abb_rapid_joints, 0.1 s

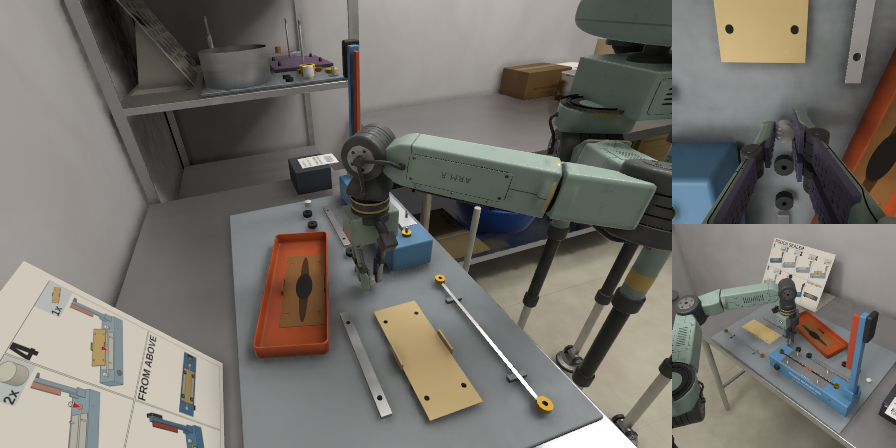R joints -73 101 83 98 78 95 -132, 700 195 847, 0 0 -100, 96 27 0, 16. Torso joints 563. Base. Camera 749 674 1281, 2 -84 -55, -100 2 -6
MoveAbsJ [-72.6,101.0,83.3,98.2,78.1,95.0,-132.4], vmax, fine, tool0;
g_MoveTo 16.5;
Set_torso [563.0];
Set_base [0.0,0.0,0.0];

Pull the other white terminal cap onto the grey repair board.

MoveAbsJ [-72.8,100.2,84.5,98.9,79.1,93.7,-132.7], vmax, fine, tool0;
g_MoveTo 0.0;
